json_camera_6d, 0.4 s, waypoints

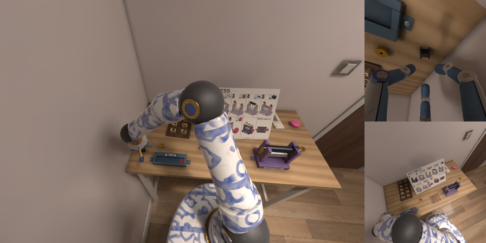R -221 118 770, -13 30 95, -97 -24 -6, 42, tips 0 -29 147, 25 14 147, -25 15 147. Base. Camera 744, 0 -65 -76
{"arm": {"position": [-0.221, 0.118, 0.770], "rotation": [-0.211, 0.923, -0.321, -0.968, -0.243, -0.060], "gripper": 0.042, "thumb": [0.000, -0.029, 0.147], "index": [0.025, 0.014, 0.147], "middle": [-0.025, 0.015, 0.147]}, "base": [0.000, 0.000, 0.000]}

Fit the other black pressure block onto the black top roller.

{"arm": {"position": [-0.222, 0.149, 0.818], "rotation": [-0.241, 0.918, -0.316, -0.963, -0.267, -0.041], "gripper": 0.042, "thumb": [0.000, -0.029, 0.147], "index": [0.025, 0.015, 0.147], "middle": [-0.025, 0.015, 0.147]}, "base": [0.000, 0.000, 0.000]}
